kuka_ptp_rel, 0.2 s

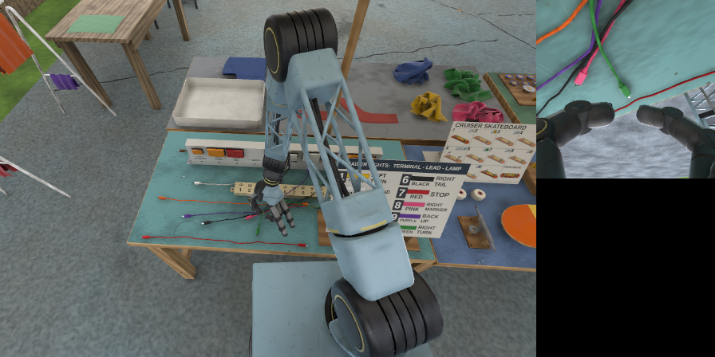R joints -17 57 0 118 38 27 108, 467 210 933, -35 19 -92, -61 -79 7, 23, tips 0 -24 157, 30 125 157, 0 22 160, -30 125 157. Torso joints 770. Base. Head -2 57. Camera 11 201 1908, 55 -1 -84, -3 -100 0

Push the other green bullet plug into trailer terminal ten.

PTP_REL {A1 -5.06, A2 -0.44, A3 -1.97, A4 -1.03, A5 -6.93, A6 0.94, A7 -4.04}
GRIP(23.3)
